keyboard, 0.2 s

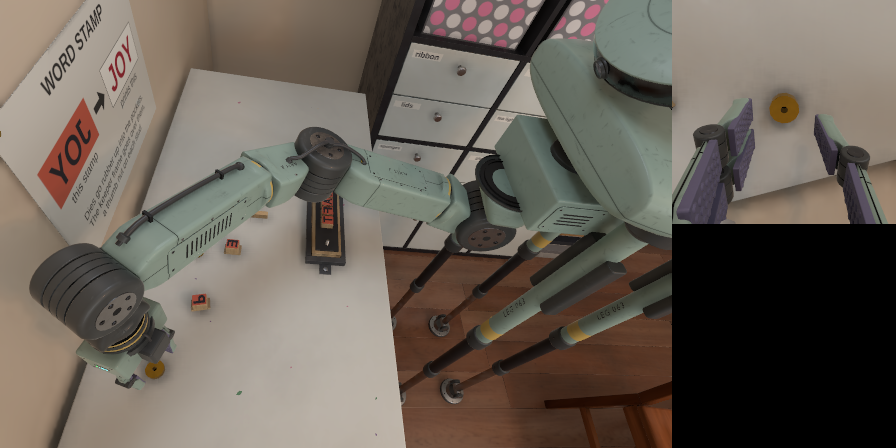R -171 602 149, 0 100 0, -30 0 -95, 48. Base. Camera 658, 15 80 58, 98 -18 0

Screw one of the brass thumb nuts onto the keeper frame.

> d1 f14 s1 x6
